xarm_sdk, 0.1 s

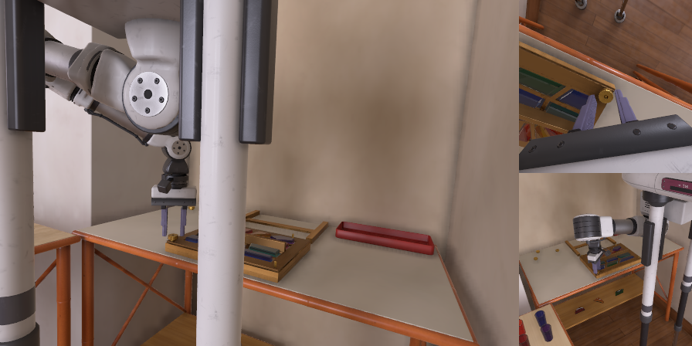R 501 157 54, 0 0 -100, -50 87 0, 34. Base. Camera -155 -274 297, 95 29 -10, 30 -95 6
arm.set_servo_cartesian([501.1, 156.8, 54.2, -180.0, -0.1, -150.1])
arm.set_gripper_position(262)
base.move(0.0, 0.0, 0.0)

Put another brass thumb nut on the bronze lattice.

arm.set_servo_cartesian([517.9, 148.2, 83.2, -180.0, -0.1, -144.6])
